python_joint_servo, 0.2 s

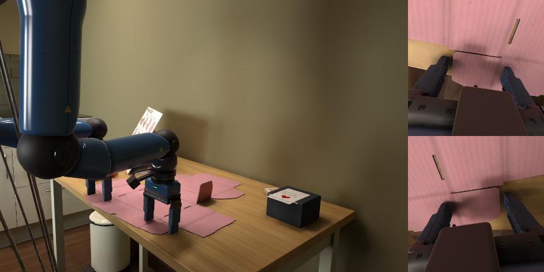R joints -10 -13 103 3 -90 10, 350 -157 15, 0 5 -100, 1 -100 -5, 90. L joints -10 -13 104 2 -90 11, 348 157 15, 0 -4 -100, 1 -100 4, 91. Torso joints 770. Base. Camera -183 -763 390, 75 64 -16, 66 -75 3
right.servo_j([-0.173, -0.220, 1.801, 0.052, -1.574, 0.166])
right.gripper.move(0.090)
left.servo_j([-0.179, -0.230, 1.809, 0.044, -1.568, 0.186])
left.gripper.move(0.091)
torso.move(0.770)
base.move(0.000, 0.000, 0.000)

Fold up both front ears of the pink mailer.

right.servo_j([-0.218, -0.210, 1.792, 0.055, -1.573, 0.210])
left.servo_j([-0.223, -0.221, 1.798, 0.051, -1.561, 0.229])
left.gripper.move(0.090)
